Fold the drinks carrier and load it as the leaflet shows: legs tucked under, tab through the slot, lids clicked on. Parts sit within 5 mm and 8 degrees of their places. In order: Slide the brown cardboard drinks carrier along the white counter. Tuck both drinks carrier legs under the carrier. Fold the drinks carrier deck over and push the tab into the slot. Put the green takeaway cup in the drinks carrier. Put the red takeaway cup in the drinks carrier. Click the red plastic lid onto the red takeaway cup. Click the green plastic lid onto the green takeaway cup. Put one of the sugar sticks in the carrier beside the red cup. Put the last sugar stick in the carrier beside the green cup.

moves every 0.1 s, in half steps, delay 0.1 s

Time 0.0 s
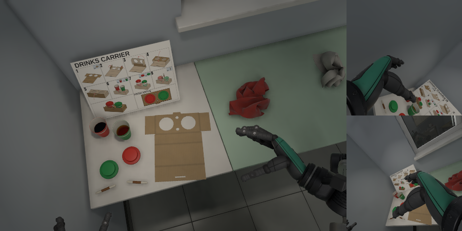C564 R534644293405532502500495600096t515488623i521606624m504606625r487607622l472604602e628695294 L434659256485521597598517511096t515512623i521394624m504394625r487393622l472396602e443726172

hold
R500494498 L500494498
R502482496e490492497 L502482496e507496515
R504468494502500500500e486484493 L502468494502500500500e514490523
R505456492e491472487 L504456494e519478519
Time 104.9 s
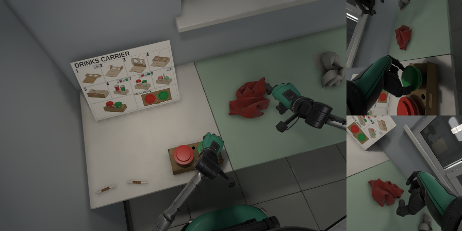C564 R583703360503596529453476585031t516515607i516578608m506543574r490540566l479539560e669666286 L521731324474594523438502421034t513487624i515422626m506455563r490457556l478458551e466707232

Lt503484499i501515498
hold
L496518500
L498500502500500500500
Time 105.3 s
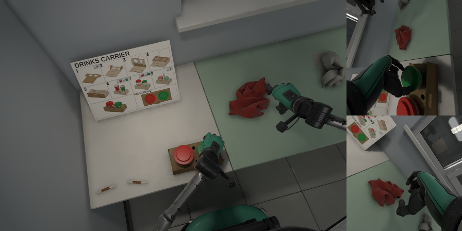C564 R583703360503596529453476585031t516515607i516578608m506543574r490540566l479539560e669666286 L521731324474594523438502421034t512487624i514422625m506455563r490457556l478458551e466707232

hold
hold
L500502500
hold
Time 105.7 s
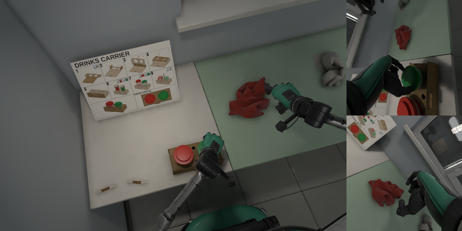C564 R583703361503596529453476585031t516515607i516578608m506543574r490540566l479539560e669666286 L521731324473594523438502421034t513488624i515422626m506455563r490457556l478458551e466707233

L500500500
hold
hold
hold
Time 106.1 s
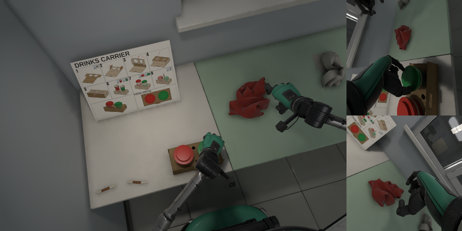C564 R583703361503596529453476585031t516515607i516578608m506543574r490540566l479539560e669666286 L521731324474594523438502421034t513487624i515422626m506455563r490457556l478458551e466707233

hold
L500500500
Lt501484498
hold
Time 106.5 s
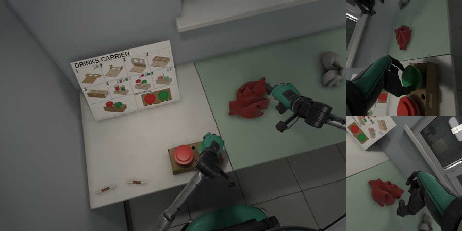C564 R583703361503596529453476585031t516515607i516578608m506543574r490540566l479539560e669666286 L521731324474594523438502421034t513487624i515422626m506455563r490457556l478458551e466707233

Lt501486498i502512498
Lt501494500i501505500
Lt500501500i499500500
Li499499500
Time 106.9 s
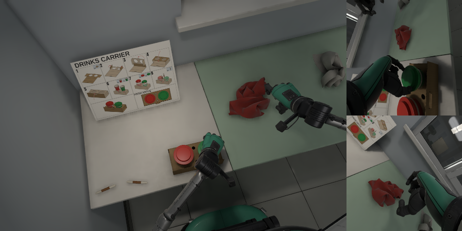C564 R583703361503596529453476585031t516515607i516578608m506543574r490540566l479539560e669666286 L521731324474594523438502421034t513487624i515421626m506455563r490457556l478458551e466707232

Lt500502500i500499500
Lt500502500i500498500
Lt500505500i500495500m500500501r500500501
Lt501506500i500493500m500501505r500501502l500501501
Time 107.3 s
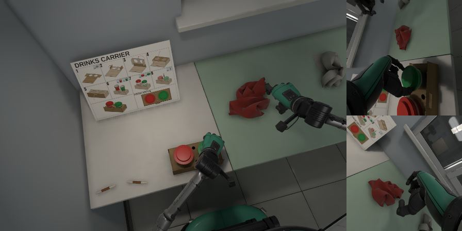C564 R583703361503596529453476585031t516515607i516578608m506543574r490540566l479539560e669666286 L521731324474594523438502421038t513490624i515419626m506455563r490457556l478458551e466707232

Lt502503500m500500506r500502506l501502505
Lm500500506r500501504l500502504
Lm500500505r501503504l501501506
Lm500501505r500502503
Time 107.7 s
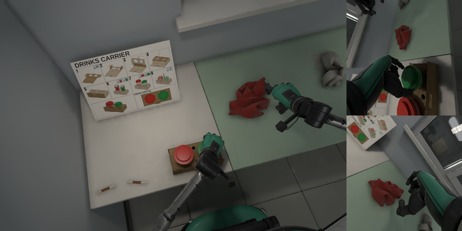C564 R583703361503596529453476585031t516515607i516578608m506543574r490540566l479539560e669666286 L521731324474594523438502421046t514494624i515413626m506455569r490459561l478460555e466707232

Lr500501503l501500504
L498500500r500500502l500500502
L498502498r500500502
L498484498498500500500m500500501r500499501
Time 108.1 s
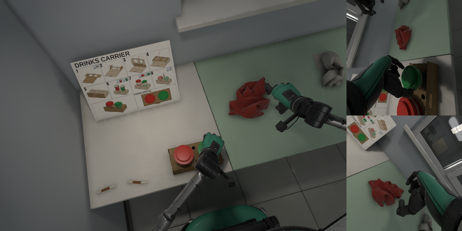C564 R583703361503596529453476585031t516515607i516578608m506543574r490540566l479539560e669666286 L521731324474594523438502421045t515494624i515413626m506456574r490461564l479461559e466707232

L498456500r500499501
L500446500r500499501
L500454500
L500470500
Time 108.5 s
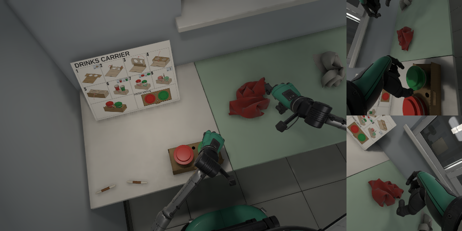C564 R583703361503596529453476585031t516515607i516578608m506543574r490540566l479539560e669666286 L521724324474594522438502421045t515494624i515412626m506456574r490460566l478461559e466706235

hold
hold
hold
hold
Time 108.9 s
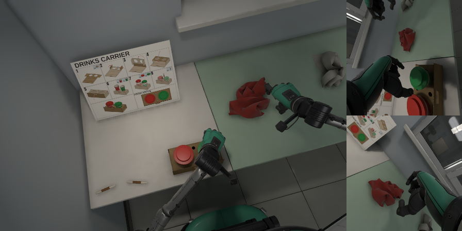C564 R583703361503596529453476585031t516515607i516578608m506543574r490540566l479539560e669666286 L521720324474594522438501421045t515494624i515412626m506456574r490460566l478461559e466705237

Lt500503500i500496500
Lt500509501i500489500
Lt500514500i500485499
Lt501514498i501487498
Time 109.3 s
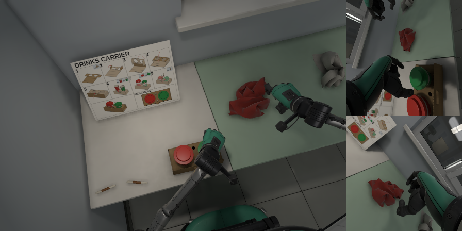C564 R583703361503596529453476585031t516515607i516578608m506543574r490540566l479539560e669666286 L521720324474594522438501421052t515498625i514407626m506456574r490460566l478461559e466705237

hold
Lt500504499
hold
hold
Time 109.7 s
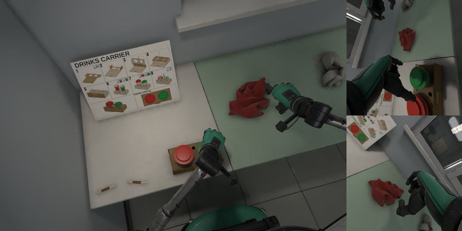C564 R583703361503596529453476585031t516515607i516578608m506543574r490540566l479539560e669666286 L521720324474594522438501421071t515512623i515395624m506456574r490460566l478461559e466705237

hold
L480500495498496496500t500492501i499504501
L457500487497490492500t500489501i499510501
L425500477495484488500t500487501i500512501
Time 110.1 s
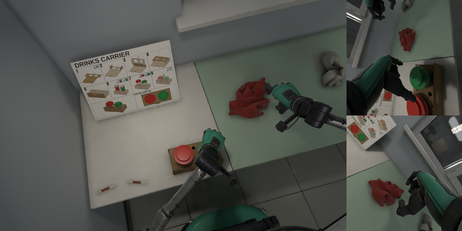C564 R583703361503596529453476585031t516515607i516578608m506543574r490540566l479539560e669666286 L520720324475594522439502421069t515510624i515397624m506456574r490460566l479461559e465705236

L400498471493480481500t500490498i500510499
L384500466493478479500t500489491i500510490
L378500463491478479500t501487483i501512484
L378502463489476479500i501510484
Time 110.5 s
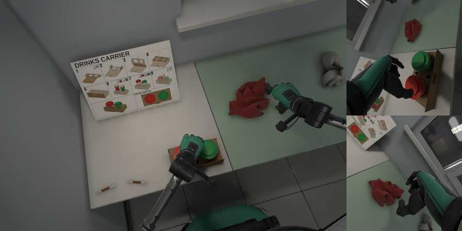C564 R583703361503596529453476585031t516515607i516578608m506543574r490540566l479539560e669666286 L501720317484598515451505413044t515493622i515413623m506456574r490460566l479461559e454700221

L378502465489476479500t500491490i501510491e464450419
L380508466491476479500t500489496i501510497e479458424
L386518466491478479500t501490499i501511500e491472433
L394542467491480481500t501492500i500505500e504490446
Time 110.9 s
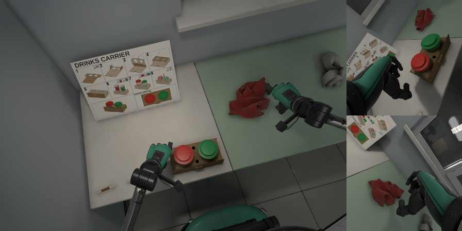C564 R583703361503596529453476585031t516515607i516578608m506543574r490540566l479539560e669665286 L476721309498600507467506406023t516480607i517427608m506456574r490460566l479461559e447689203

L404564471493480485500t500499501i500500499
L410578474493482485500t500503500i501502499m500500499r500500499l500500499
L416586474493484485500i500502500m500501500r500501500l501500500
L420588474493484487500t501497500r500500501
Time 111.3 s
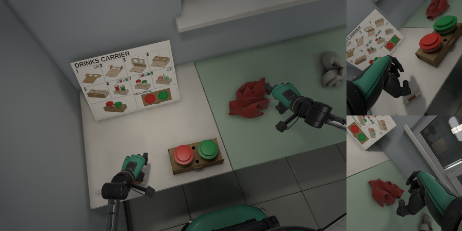C564 R583703361503596529453476585031t516515607i516578608m506543574r490540566l479539560e669666286 L455732303511599503482505402016t517475607i517432607m506456574r490460566l478461559e449689194

L425582477495484488500t500497499i500501500m500500499r500499500
L441564482495488492500t500499499m500499500r500499500
L461542487496492494500t500500499i500501500
L480520493t500497499i500504499m500500499r500500499l500500499
